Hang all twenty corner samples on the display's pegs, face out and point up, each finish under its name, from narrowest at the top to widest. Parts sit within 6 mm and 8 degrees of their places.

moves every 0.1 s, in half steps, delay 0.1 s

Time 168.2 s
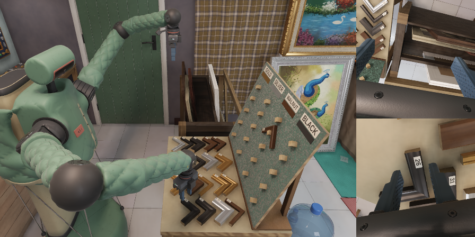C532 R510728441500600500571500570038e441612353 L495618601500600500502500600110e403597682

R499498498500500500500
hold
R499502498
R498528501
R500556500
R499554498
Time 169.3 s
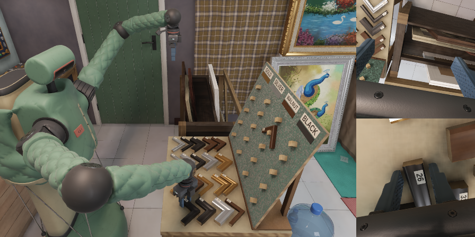C532 R509740441500600500572500570038e445616355 L495618601500600500502500600110e403597682

hold
hold
R499498498500500500462
hold
hold
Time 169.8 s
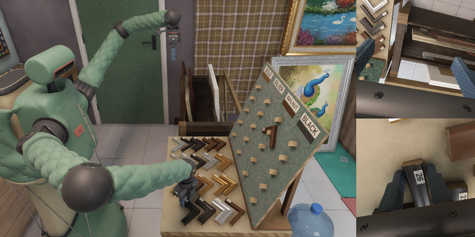C532 R510740441500600500572500570026e445616355 L495618601500600500502500600110e403597682

hold
R499486498501500497500
R499464498500500493500e490494494
R515444498500500484500e484486493
R541432499498500473500e485478497
R566430499498500464500
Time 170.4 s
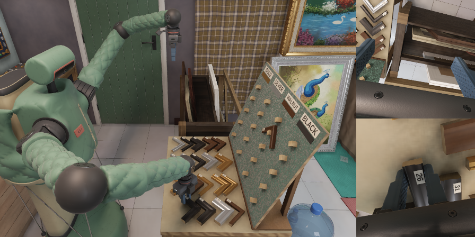C532 R513731441509600500572493570025e441612353 L495618601500600500502500600110e403597682

R578438499500500461500
R587440498500498461500
R587440498500500461500
R582442498501500462500e508500507
R584440497500500461500e510504506
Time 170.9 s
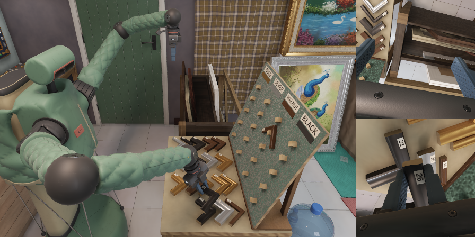C532 R533716441540592500566472570025e439607354 L495618601500600500502500600110e403597681

R583440496500500461500e514508508
R585438499499500459500e519514510
R582438498498500462500
R582436498500500461500
R582434498499500459500
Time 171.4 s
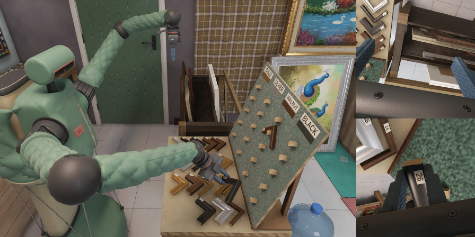C532 R559698440572569499550449570025e441609355 L495618601500600500502500600110e403597681

R580436498499500459500
R577436497500500461500
R579434496500500461500
R571442498500500465500
R555462498500500472500
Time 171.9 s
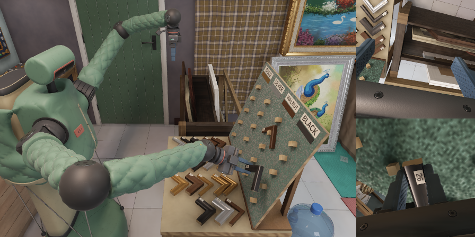C532 R581681440592539499528435570025e446617356 L495618601500600500502500600110e403597682

R533478497499500482500
R512488497
R499494498501500497500
hold
hold
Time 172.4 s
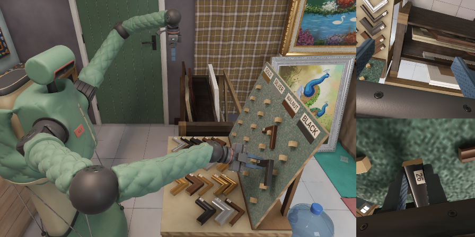C532 R587677440596529499521432571025e448620356 L495618601500600500502500600110e403597682

R519504496
R537510497
R538510498
R528508500
R515506498
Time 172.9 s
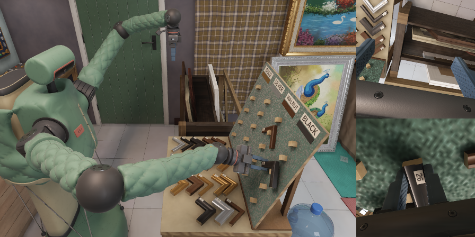C532 R594679440596529499521432570025e452621359 L495618601500600500502500600110e403597682

R503506498
hold
hold
hold
R499498498501500502518
